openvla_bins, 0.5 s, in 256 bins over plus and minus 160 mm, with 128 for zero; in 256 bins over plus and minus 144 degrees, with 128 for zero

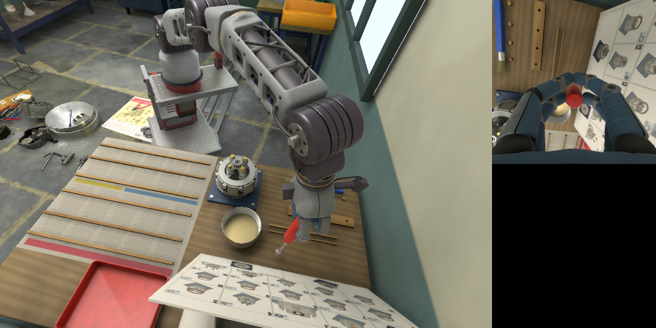R 129 124 495, 11 68 73, 4 73 -68, 0, tips 19 -8 146, 18 5 146, -18 21 147, -18 -19 147. Camera 626, 5 -63 -77

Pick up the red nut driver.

121 121 142 126 103 128 0 128 128 128 128 128 128 128 128 128 128 128 128
